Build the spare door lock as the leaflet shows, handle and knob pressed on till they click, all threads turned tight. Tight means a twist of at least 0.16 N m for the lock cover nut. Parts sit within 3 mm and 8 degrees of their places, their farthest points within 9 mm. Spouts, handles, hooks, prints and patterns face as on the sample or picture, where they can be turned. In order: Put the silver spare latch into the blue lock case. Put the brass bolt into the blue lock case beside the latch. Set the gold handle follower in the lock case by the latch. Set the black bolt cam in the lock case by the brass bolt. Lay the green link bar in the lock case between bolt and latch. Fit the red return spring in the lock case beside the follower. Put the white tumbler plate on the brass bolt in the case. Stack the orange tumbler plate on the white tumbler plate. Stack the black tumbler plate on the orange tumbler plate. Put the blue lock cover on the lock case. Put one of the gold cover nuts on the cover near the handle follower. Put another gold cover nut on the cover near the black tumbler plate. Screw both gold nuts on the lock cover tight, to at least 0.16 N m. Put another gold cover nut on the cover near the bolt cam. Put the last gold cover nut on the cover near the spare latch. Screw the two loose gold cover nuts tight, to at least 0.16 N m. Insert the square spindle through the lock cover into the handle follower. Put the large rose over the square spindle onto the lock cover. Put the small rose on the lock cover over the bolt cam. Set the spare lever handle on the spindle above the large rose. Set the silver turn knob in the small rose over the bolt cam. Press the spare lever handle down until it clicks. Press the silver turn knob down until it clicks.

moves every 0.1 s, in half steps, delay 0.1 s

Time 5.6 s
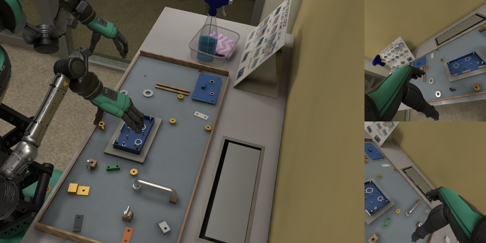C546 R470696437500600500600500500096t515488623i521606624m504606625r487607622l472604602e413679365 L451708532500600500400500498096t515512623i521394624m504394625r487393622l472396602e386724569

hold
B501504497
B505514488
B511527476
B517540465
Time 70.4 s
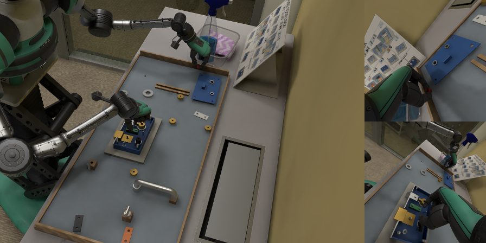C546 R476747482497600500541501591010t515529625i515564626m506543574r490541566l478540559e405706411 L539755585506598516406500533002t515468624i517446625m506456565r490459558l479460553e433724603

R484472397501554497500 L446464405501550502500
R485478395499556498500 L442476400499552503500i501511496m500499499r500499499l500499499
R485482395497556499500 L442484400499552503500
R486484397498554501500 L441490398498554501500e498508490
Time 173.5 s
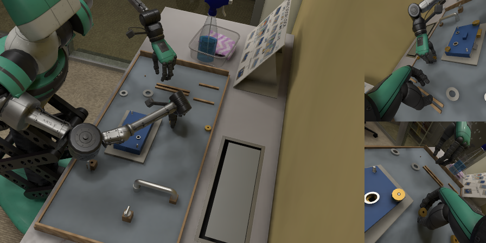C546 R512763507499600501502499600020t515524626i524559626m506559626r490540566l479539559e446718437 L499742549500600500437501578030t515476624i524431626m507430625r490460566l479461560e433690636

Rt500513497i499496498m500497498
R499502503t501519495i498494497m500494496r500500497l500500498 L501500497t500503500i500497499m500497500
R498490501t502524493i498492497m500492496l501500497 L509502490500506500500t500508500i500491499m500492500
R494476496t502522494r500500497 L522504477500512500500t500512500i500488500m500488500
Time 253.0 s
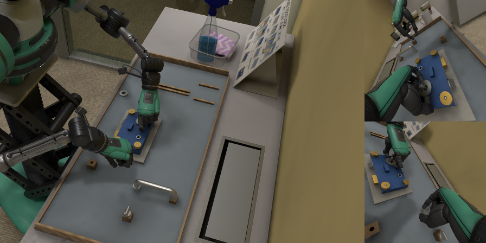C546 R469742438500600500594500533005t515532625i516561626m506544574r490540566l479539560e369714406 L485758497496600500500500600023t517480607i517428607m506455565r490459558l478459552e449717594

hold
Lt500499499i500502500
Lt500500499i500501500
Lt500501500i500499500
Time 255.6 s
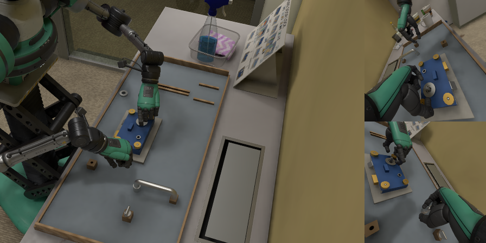C546 R469742437500600500594500533005t515532625i516561626m506544574r490540566l479539560e369713406 L485750498496600500501500600030t515484607i516422608m506456574r490460566l479461560e451715594

R484494446 L464480577499512498500t501497499i501503499m500500499r500500499l500500499
R484498444 L457486592501514497500t501500500i500501500m500500501r500500501l500500501
R487504454 L453494598501516497500
R492508471 L453498598500516500500i500499501r500500501
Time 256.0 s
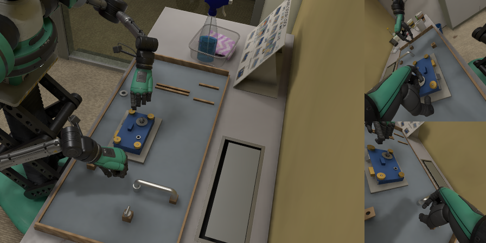C546 R466741427500600500594500533005t515532625i516561626m506544574r490540566l479539560e364709403 L477747514499600500510500600026t516482607i516425607m506457574r490460566l478461559e446710609

R496510484 L454502600500516500500
R497506492 L455508599501516497500
L456516595501516497500
L462530576500512500500
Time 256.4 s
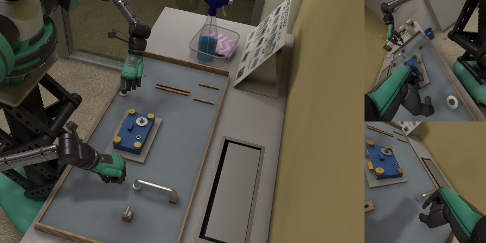C546 R465742424500600500594500533005t515532625i516561626m506544574r490540566l479539560e362708402 L468748534501600500521500598027t517482607i517424608m506457574r490460566l478461560e435696627

L473542555500508500500
L488552530
L496556512
L498544501
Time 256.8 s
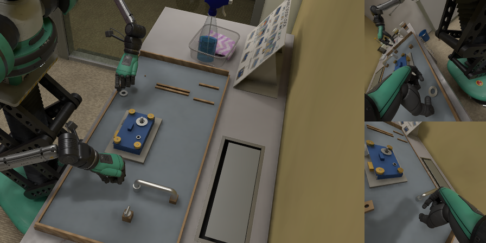C546 R465742424500600500594500533005t515532625i516561626m506544574r490540566l479539560e362708402 L463757544502600500526500597027t517482607i517424608m506457574r490460566l478461560e429685635

L500528500
L500512500
hold
hold
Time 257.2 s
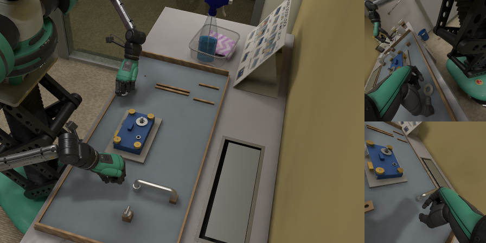C546 R465742424500600500594500533005t515532625i516561626m506544574r490540566l479539560e362708402 L463763544502600500526499597027t517482607i517424608m506457574r490460566l478461560e429689634

hold
L501508497
L501516497500502500500
L501522497
L501524497
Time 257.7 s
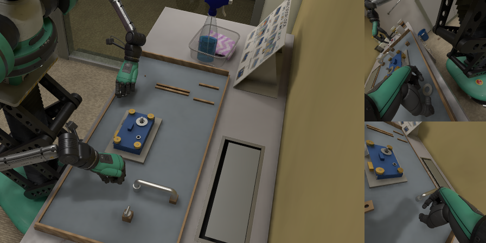C546 R465742424500600500594500533005t515532625i516561626m506544574r490540566l479539560e362708402 L463765544501600500527499596027t517482607i517424608m506457574r490460566l478461560e429690633

L499520498
L500514500
hold
hold
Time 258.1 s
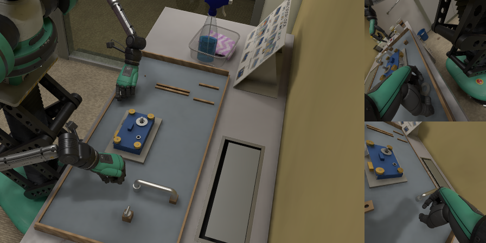C546 R465742424500600500594500533005t515532625i516561626m506544574r490540566l479539560e362708402 L463768544501600500527500596027t517482607i517424607m506457574r490460566l478461560e429693632

Lt499500500i499500500
hold
Lt500497500i500502501
Lt500495500i500504501
hold
Li500505500
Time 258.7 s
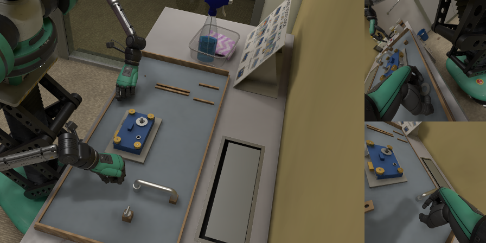C546 R465742424500600500594500533005t515532625i516561626m506544574r490540566l479539560e362708402 L463768543502600500527500596023t516479607i516425607m506457574r490460566l478461560e428693632

Li501505500
Lt501499500i501505500
Lt500504500i501505501
Li500505501
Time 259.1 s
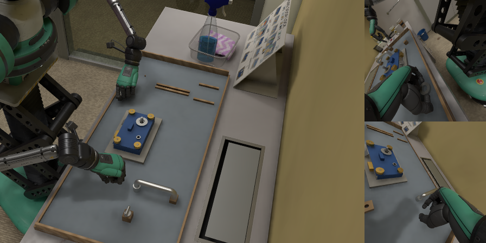C546 R465742424500600500594500533005t515532625i516561626m506544574r490540566l479539560e362708402 L463768543502600500527500596019t517477607i517430607m506457574r490460566l478461560e429693632

Li500505500
Li501505500
Li501505500
Li500505500
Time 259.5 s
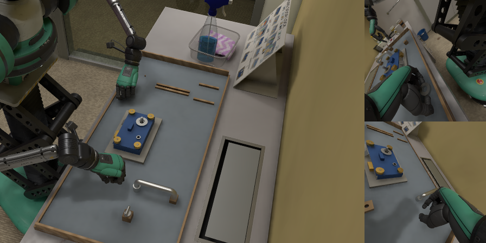C546 R465742424500600500594500533005t515532625i516561626m506544574r490540566l479539560e362708402 L463768543502600500527500596021t516481607i518434608m506457574r490460566l478461560e429693632

Li500505500
Li500505500
Lt500499500i500501500
Lt500496499i500502499m500500499r500500499l501500499
Lt500495499i500503499m500500497r500500497l501500497
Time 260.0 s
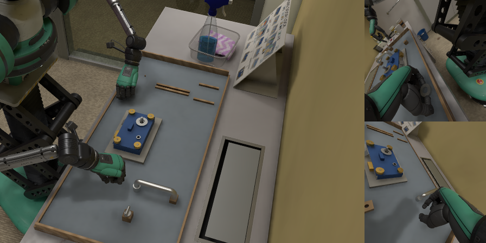C546 R465742424500600500594500533005t515532625i516561626m506544574r490540566l479539560e362708402 L463768543502600500527500596019t516481607i518438608m506457574r490460566l478461560e429693632

hold
Lm500500497r500500497l501500497
Li501505498m500500497r500500497l501500497
Lm500500497
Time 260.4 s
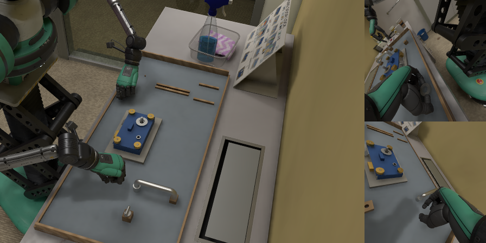C546 R465742424500600500594500533005t515532625i516561626m506544574r490540566l479539560e362708402 L463768544502600500527500596017t517478607i518437608m506456570r490460563l479461556e429693632

Lm500500497r500500497l500500498
L501496502
L500486500m500500497r500499498l500499498
L501466496500496500500
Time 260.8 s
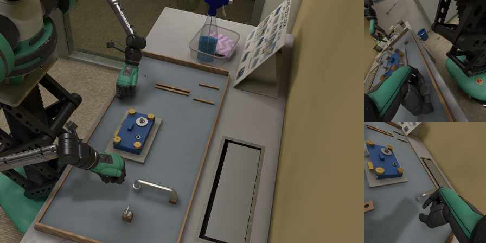C546 R465742424500600500594500533005t515532625i516561626m506544574r490540566l479539560e362708402 L464768544502600500527499596017t517478607i518437608m506456567r490460559l479461554e429693632

L502450489500492500500
L511436466500478500500m500499499r499499499l500499499
L517432443501460502500
L524446421501446502500
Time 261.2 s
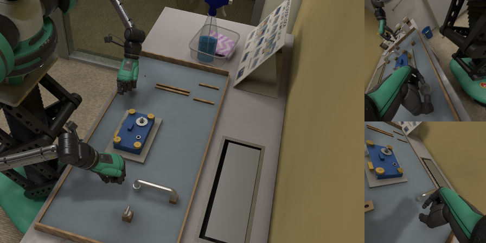C546 R465742424500600500594500533005t515532625i516561626m506544574r490540566l479539560e362708402 L465757539501600500516499599017t517478607i518437608m506456565r490459558l479459552e429690633

L528462409500438500500
L529478404500434500500
L531486404500432500500
L531494404499432498500
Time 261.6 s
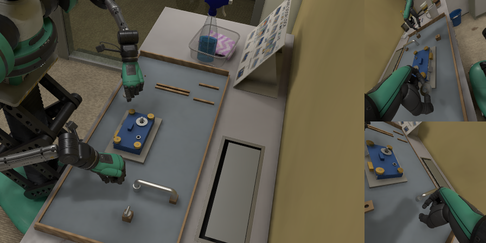C546 R465742424500600500594500533005t515532625i516561626m506544574r490540566l479539560e362708402 L470750523500600501477499597017t517478607i518437608m506456564r490458558l478459552e434703624

L531498404499432498500
L530500402499432498500
L530502402499434498500
L527504405502436499500
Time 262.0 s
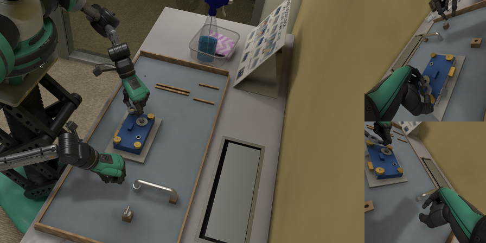C546 R465742424500600500594500533005t515532625i516561626m506544574r490540566l479539560e362708402 L477749503500600500434500575017t517478607i518437608m506456564r490458558l478459552e438722601

L526506409502438499500
L522506422501446497500
L516510439501456497500
L509516461502472499500
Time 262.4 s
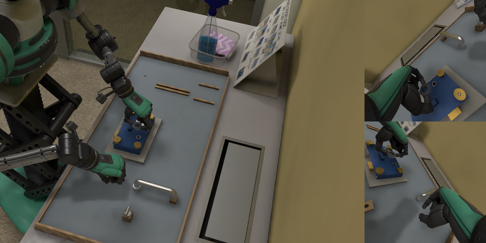C546 R465742424500600500594500533005t515532625i516561626m506544574r490540566l479539560e362708402 L483750483500600500407500537017t517478607i518437608m506455564r490458558l478459552e440729573

L505522479500484500500
L503524490
L499522498
L500512500
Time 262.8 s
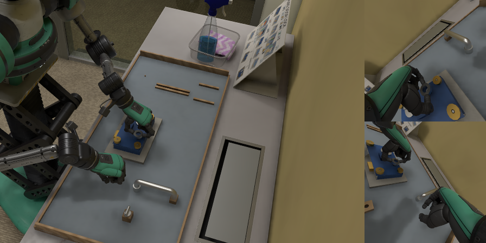C546 R465742424500600500594500533005t515532625i516561626m506544574r490540566l479539560e362708402 L484754478500600500404500527017t517478607i518437608m506455564r490458558l478459552e439730565

hold
hold
hold
L499500503499498498500
L499504503499498496500
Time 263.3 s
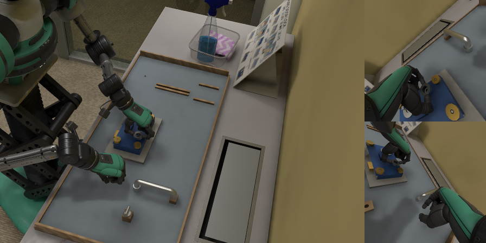C546 R465742424500600500594500533005t515532625i516561626m506544574r490540566l479539560e362708402 L484755478500600500404500527017t517478607i518437608m506455564r490458558l478459552e438730565

hold
L501504502501500497500
L503504501
L503506501
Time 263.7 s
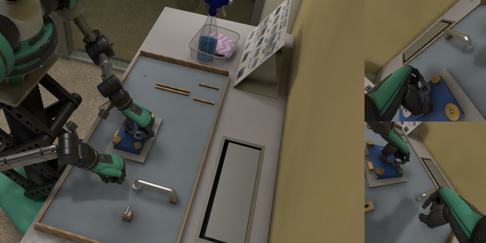C546 R465742424500600500594500533005t515532625i516561626m506544574r490540566l479539560e362708402 L484756479502600500403502526017t517478607i518437608m506455564r490458558l478459552e438731566

L500504500
L497504499
L497504499
hold
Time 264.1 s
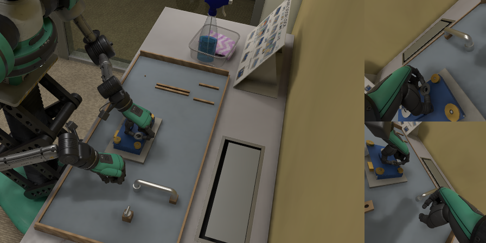C546 R465742424500600500594500533005t515532625i516561626m506544574r490540566l479539560e362708402 L484757479503600500403502526017t517478607i518437608m506455564r490458558l478459552e438731566

hold
Li501504498
Lt500499500i500501500
Lt500501500i500499500
Lt500502500i500499500
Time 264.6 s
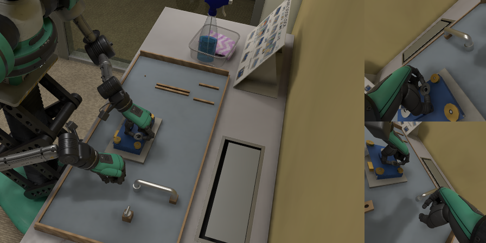C546 R465742424500600500594500533005t515532625i516561626m506544574r490540566l479539560e362708402 L484758478503600500403503526017t517478607i518437608m506455564r490458558l478459552e438731566

Lt500503500i500498500
Lt500503500i500498500
Lt499504500i499494499m500500502r500500501l500500501
Lt500502500i499492499m500501505r500501504
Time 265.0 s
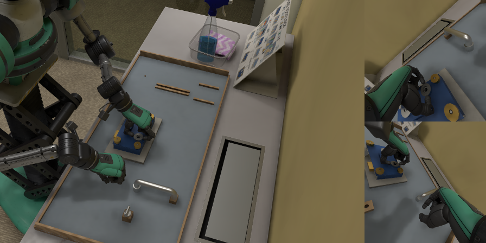C546 R465742424500600500594500533005t515532625i516561626m506544574r490540566l479539560e362708402 L484758478503600500403503526022t517482607i518434608m506455564r490458558l478459552e438731566

Lt500499500m500501507r500501504l501503503
Lt500497500m500500506r500500504l501502504
Lm500500504r500499503
Lr500500502l500500502
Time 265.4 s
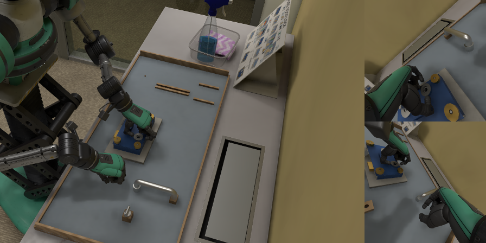C546 R465742424500600500594500533005t515532625i516561626m506544574r490540566l479539560e362708402 L484758478503600500403503526025t516481607i517426608m506456572r490459563l479461556e438731566

Lm500500502r500500502l500500502
L500488500
L500476500r500500502l500500502e511494500
L500462500
L501456502r500501501
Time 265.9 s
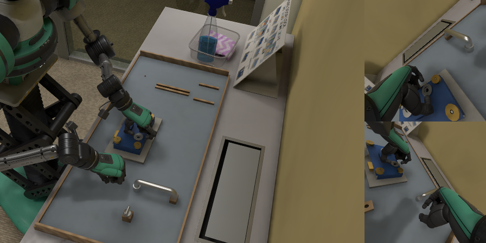C546 R465742424500600500594500533005t515532625i516561626m506544574r490540566l479539560e362708402 L484755478503600500404503526024t516480607i517426608m506456574r490459565l478461559e438730566

L500462500
L500476500
hold
L500496500
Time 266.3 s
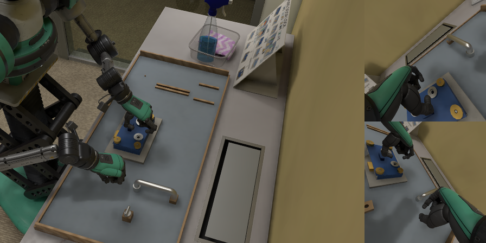C546 R465742424500600500594500533005t515532625i516561626m506544574r490540566l479539560e362708402 L484748479503600500403502526024t516480607i517426608m506456574r490460566l478461559e440729564

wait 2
Rt500499500i499502500m500500501
Rt500490502i500513502m499501512
Rt500474502i502528502m498513534
Rt500463499i506536499m499542546
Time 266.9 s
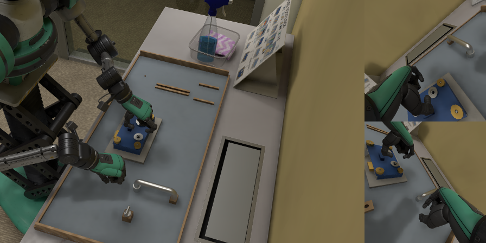C546 R465742424500600500594500533010t515530625i515565626m506543578r490540566l479539560e362708402 L484748479503600500403502526024t516480607i517426608m506456574r490460566l478461559e440729564

Rt500467497i505528497m500554536
Ri506517497m502547515
Rt500491498m502526502
Rm501510499
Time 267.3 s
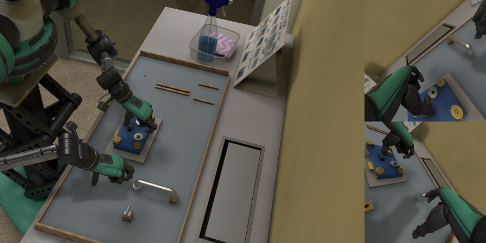C546 R465742424500600500594500533088t515493624i521602626m505590626r490540566l479539560e362708402 L484748479503600500403502526024t516480607i517426608m506456574r490460566l478461559e440729564

hold
R504496501500496500500t500505502i500495501m500494500 L500494506500502500500
R511488502500490500500t500511501i500489500m500488500 L504482518500506500500
R527486503500476500500t500515501i500490500m500488500 L509474541498514501500
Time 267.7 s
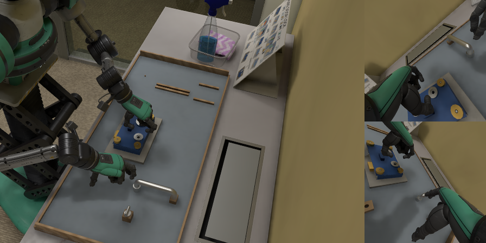C546 R466742424500600500594500534096t515489623i524602626m506604625r490540566l479539560e362708402 L484747479503600500404503526024t516480607i517426608m506456574r490460566l478461559e441729564

R546490504500460500500i500494499m500488500 L516472573499524503500
R562498507500446500500i500493499m500488500 L521476599501530502500
R571504508500438500500t500504499i500490500m500488500 L524482611501534502500e500476621
R572506510500436500500t500509500i500489500m500495500 L522486613501536502500
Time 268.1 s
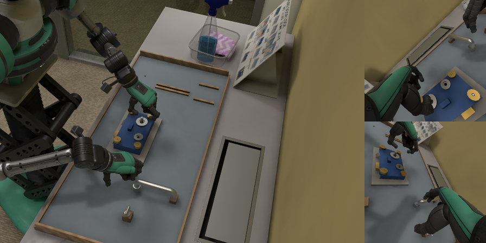C546 R474741424500600500582500557070t515504625i523590626m506588625r490540566l479539560e375709403 L487742492502600499409502541024t516480607i517426607m506456574r490460566l478461559e441728579

R571506508500436500500t500510500i500495500m500495500 L522488613501536502500
R566506506499442498500t500499500i500500499m500499500 L522490611501536502500
R557508505499448498500t500502499i500497499m500495499r500500499l500500499 L520494608501534502500
R544510503499460498500t500501500i500498500m500499500r500501500 L519500598501530502500
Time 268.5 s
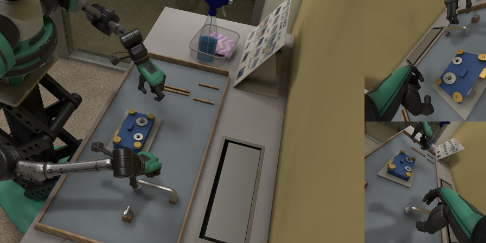C546 R489742426499600501549500587054t515512625i523581625m506580625r490540566l479539560e400708409 L492739516501600500422501563024t516480607i517426607m506456574r490460566l478461559e438719605

R530514502497472499500t500504500r500501500 L516506579501526502500
R517516500497484499500t500504500i500498500m500498500 L512510555501518502500
R506518500t500502500i501500500m500501500 L505514530501510502500
R499514498i500501500m500501500l500500501 L500514513
